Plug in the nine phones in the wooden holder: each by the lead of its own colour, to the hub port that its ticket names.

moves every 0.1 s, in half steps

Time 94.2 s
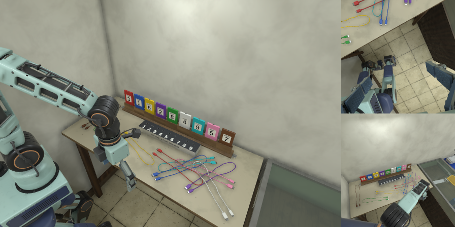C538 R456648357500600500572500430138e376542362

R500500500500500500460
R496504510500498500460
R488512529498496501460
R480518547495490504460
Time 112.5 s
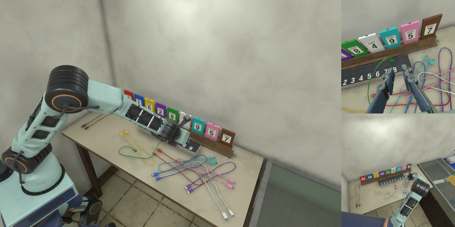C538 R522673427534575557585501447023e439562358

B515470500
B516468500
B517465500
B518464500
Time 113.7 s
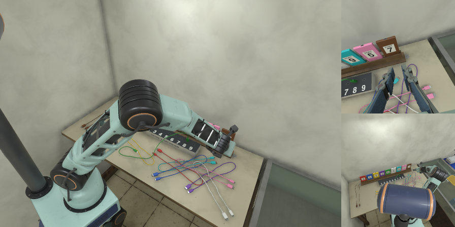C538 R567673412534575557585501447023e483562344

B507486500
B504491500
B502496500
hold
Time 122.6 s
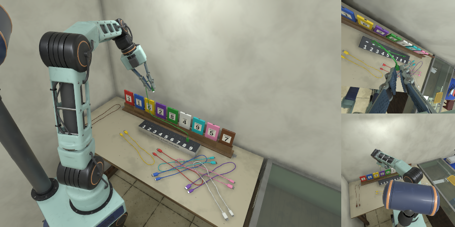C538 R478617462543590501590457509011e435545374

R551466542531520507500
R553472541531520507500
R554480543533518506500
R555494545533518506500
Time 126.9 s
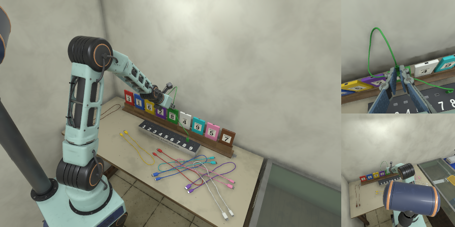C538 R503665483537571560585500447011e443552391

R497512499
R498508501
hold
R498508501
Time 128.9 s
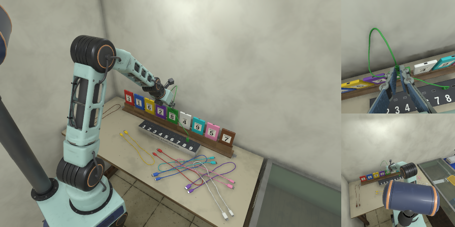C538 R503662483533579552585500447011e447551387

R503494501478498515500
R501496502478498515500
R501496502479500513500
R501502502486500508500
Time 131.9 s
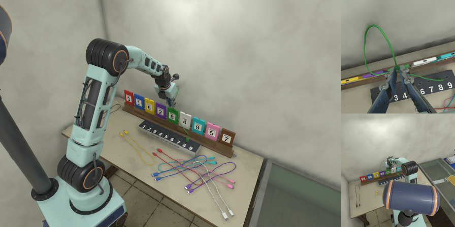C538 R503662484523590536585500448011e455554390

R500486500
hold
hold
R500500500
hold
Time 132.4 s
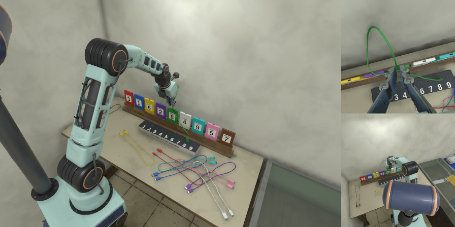C538 R503660484523590536585500448011e454554389

R500500500502500499500
R499506498510500494500
R499510496519500488500
R496510495522500485500
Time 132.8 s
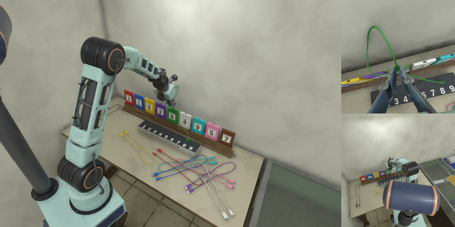C538 R503662483528585545585500448011e453552387

R495508498522500485500
R495510498523500487500
R497510497521500487500
R497510497513500490500
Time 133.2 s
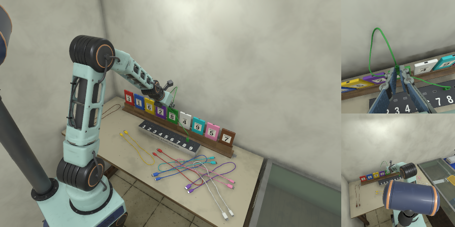C538 R502664482535574557585500448011e445551388

R499510498
R502510499500500500500
R502510499
R499512498
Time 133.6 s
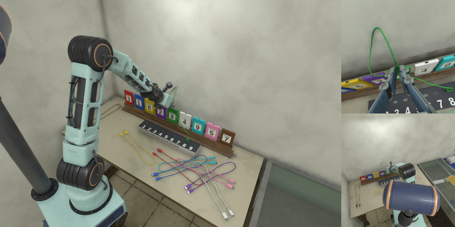C538 R502664483536572559585500448011e444551389

hold
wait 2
R501516497
R501520497
R500528496
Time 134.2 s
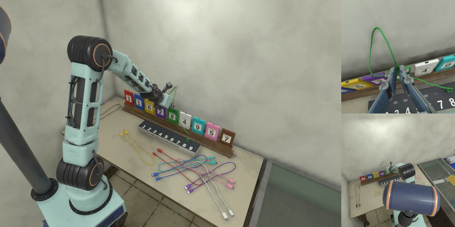C538 R502664483536571560585500448011e443551390

R500532496
R500536496
R500538494
hold
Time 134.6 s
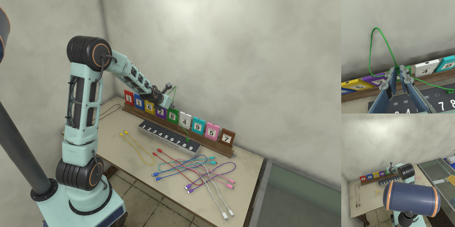C538 R502665483537570561586500448011e443552391

R500536494
R500528496
R500520496
R503514497
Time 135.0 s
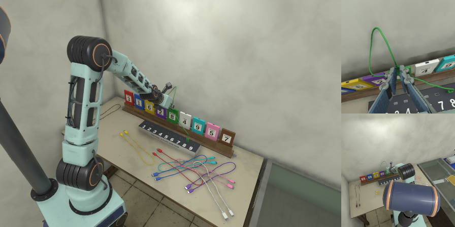C538 R502664483536571560586500448011e443551390

R503512497
R503510497
hold
hold
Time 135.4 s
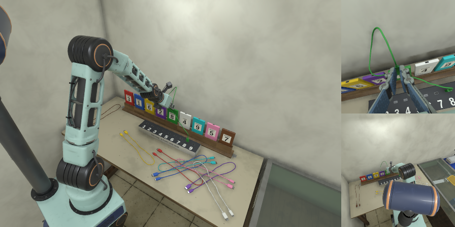C538 R502664482536572559586500448011e444551389

R503516497
R503520497
R500530496
R500538494
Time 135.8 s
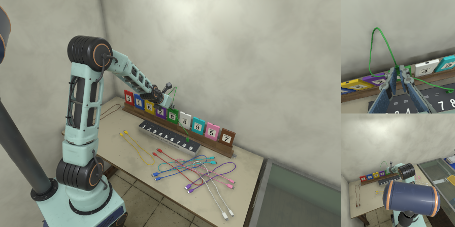C538 R502665483537570561586500448011e443552390

R499542492
R498544490
R500544494
R504542499
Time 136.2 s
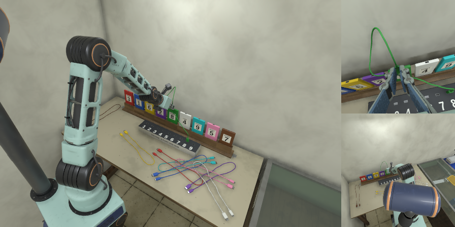C538 R502665482537569562586500448011e443552391

R504542499
R501540497
R500530496
R502518495
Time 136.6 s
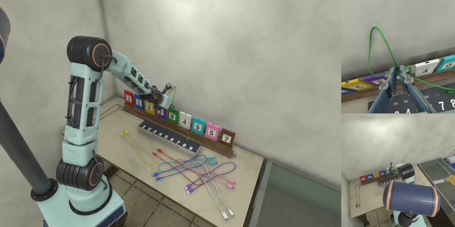C538 R502665483537570561586500448011e443552391

R503512497
R503508497
hold
hold
hold
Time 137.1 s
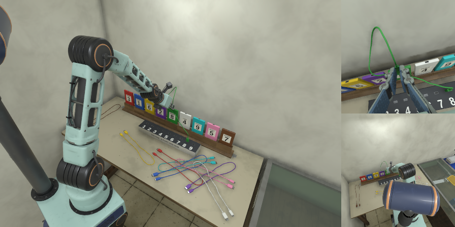C538 R502665482536572559586500448011e444551389

R504502499
R504496499
R502490499
R500488500
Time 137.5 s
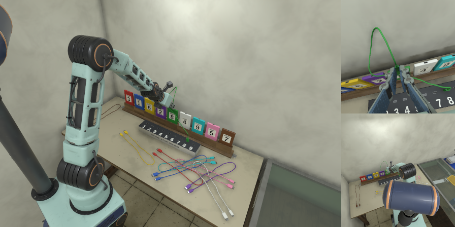C538 R503663482536573558585500448011e444551388

R500492500
hold
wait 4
R498500501
hold
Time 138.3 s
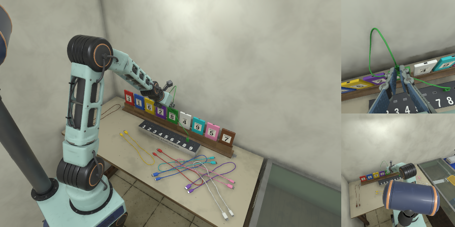C538 R503663482536573558585500448011e444550388

Re509500494
hold
hold
R498500501
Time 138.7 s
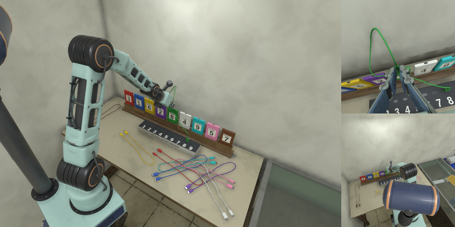C538 R503663482536573558585499448011e445550387

R498500501500498500500
Re515498494
R500500500
hold
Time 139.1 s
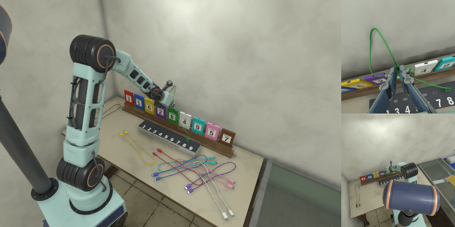C538 R503663482536573558585499448011e446550386

Re510502494
hold
R501498502
Re516500491
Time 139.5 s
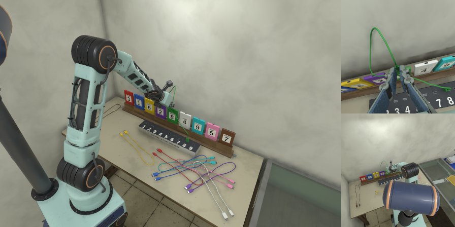C538 R503663482536573558585499448011e448550386

hold
R502500499502500499500
Re524500486
Re525500488
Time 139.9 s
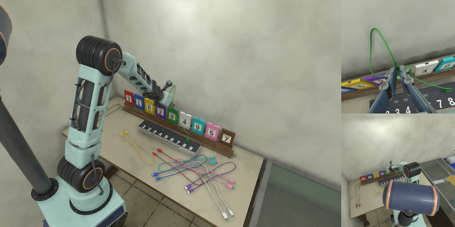C538 R503663482536573558585499448011e452550383

Re527502487
Re532504483
Re534504482
R501498502e537506481
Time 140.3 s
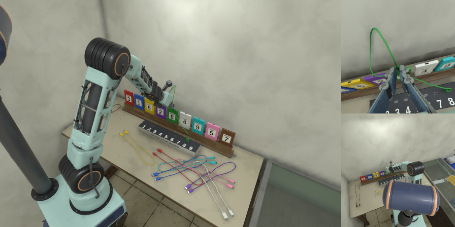C538 R502663482536573558585499448011e459551380

Re541508479
R498492494e525502477
R491478482e492488475
R484474476499506503500e468480479
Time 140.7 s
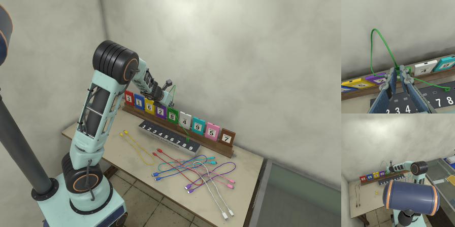C538 R502661480536573558585499448011e463551375

R483480479495518504500
R484492483491530506500
R485496484490534508500
R485498484489536511500
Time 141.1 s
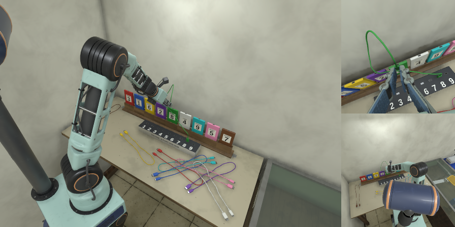C538 R498658476543577547574500433011e457549375

R488502486490536513500
R488502487492536512500
R489502489492536512500
R492502490494536511500
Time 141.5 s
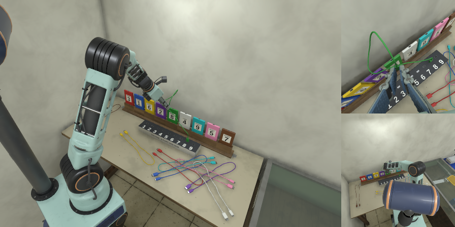C538 R495658473546584529554500416011e459551379

R494504490494536513500
R494504490494536513500
R494502491494534513500
R494504491496536512500
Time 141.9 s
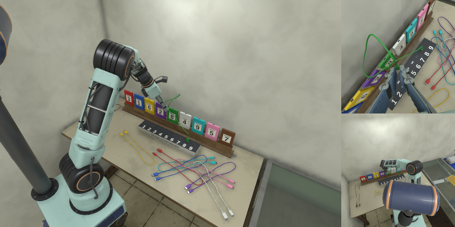C538 R494659471543589513529499404011e461554384

R496504491499536513500
R495504493499534513500
R496504491499536513500
R496504491499536513500
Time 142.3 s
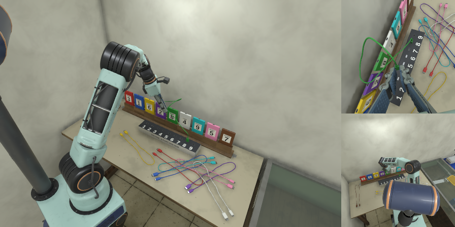C538 R492659469536593500502500400011e464557388

R496504491502536514500
R499504492503534514500
R498504490503536514500
R498504490503536514500
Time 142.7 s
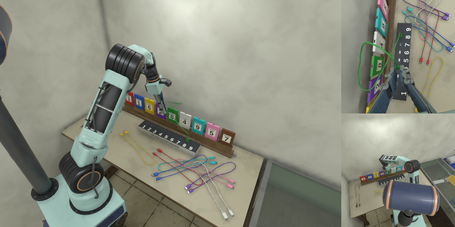C538 R492660467525597493475500403011e467559390

R498504490503534514500
R496504491505534513500
R496504491507534512500
R498504490507536512500
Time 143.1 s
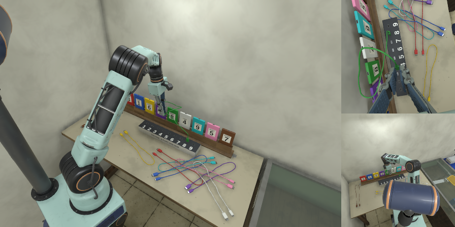C538 R491661465514599492451500413011e469560389

R498504490509536511500e520502481
R498504490509536511500e531504475
R497504488509536511500e535506469
R496504489511536511500e533506465
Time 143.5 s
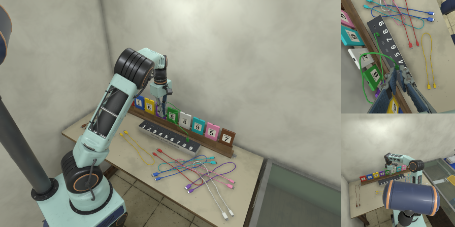C538 R490662462504600496429500430011e475560384

R496504489510534509500e530504462
R496504489510534509500e527502461
R496504489512536508500e527502459
R496504489512536508500e523502456
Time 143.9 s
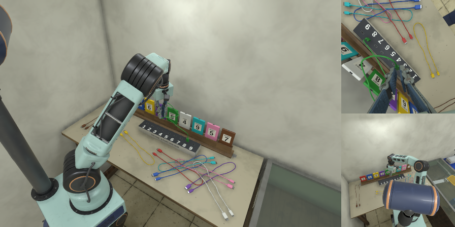C538 R489663460498600504413500451011e481561376

R495504487514536507500e519500456
R496504489513534506500e502490462
R496504489512534504500e485480469
R494506490512536504500
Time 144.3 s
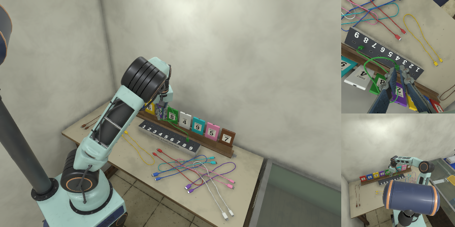C538 R488664458496599514403500476011e481559367

R493506488514534503500
R493504488513534501500
R494504490513536501500
R492506490513536499500
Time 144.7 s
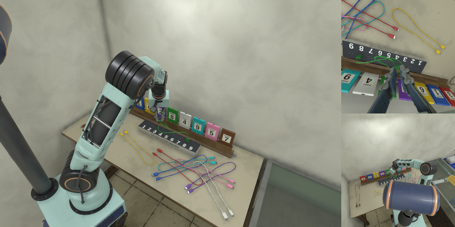C538 R487665455500597525400500503011e474553363

R492506490513534499500
R492506490514534498500
R492506490514534497500
R490508491511536496500
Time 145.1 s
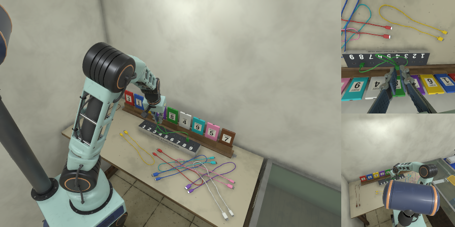C538 R485667453510594534404499529011e462547361

R490508491511534496500
R491508493511534496500
R490508491510536494500
R488508492510536494500
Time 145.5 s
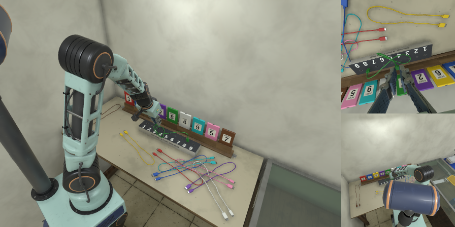C538 R483669451523590537416500554011e449544365

R489508494510534494500
R491510493509534494500
R491510495508534493500
R491512495509536490500
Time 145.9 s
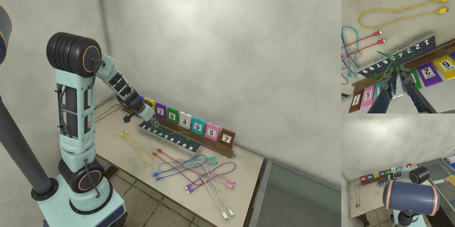C538 R482670449538586535432500573011e442544368

R490512497509538490500
R491510499509536490500e496510538
R492512497508536488500
R492514497506536489500
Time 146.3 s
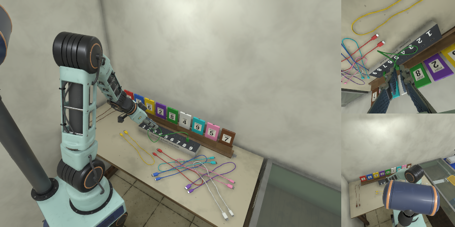C538 R480673449554579528454500589011e442546377

R493514499504538490500
R493514499504536488500
R493514499503536486500
R495514498501536487500
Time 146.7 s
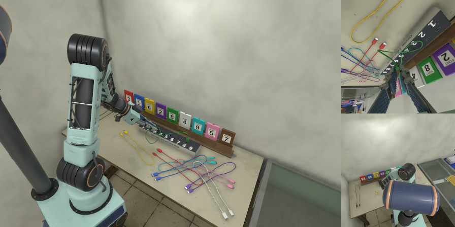C538 R479675448567572514479500598011e443551390

R496516500502536488500
R496516500502536488500
R496516501499536487500
R498516501498536486500
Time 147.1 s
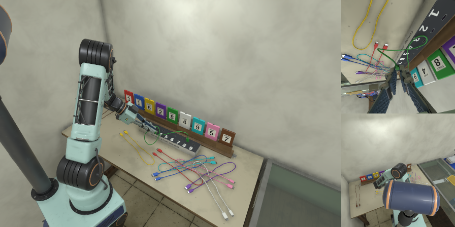C538 R478678448575565495507500600011e442560404

R498518501498536486500
R498518501497536488500
R499518503496536489500
R501518504495534487500
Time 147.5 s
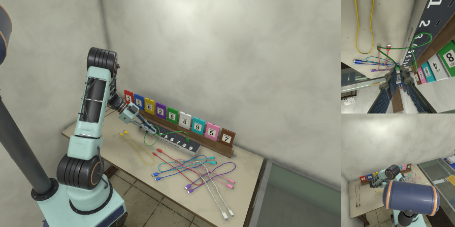C538 R477682448577557472534500594011e441572417

R501518504495534487500
R501520502493534488500
R501520502494534490500
R503522503494534490500
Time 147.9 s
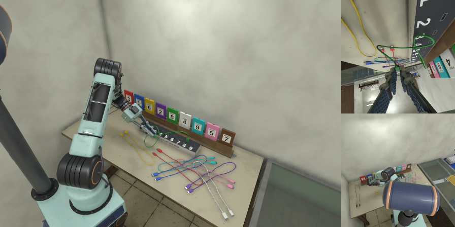C538 R477686449572548450557500582011e441586428

R506522504492536490500
R506526504490536491500
R505528502490534491500e498586533
R505532502490532491500e496588527
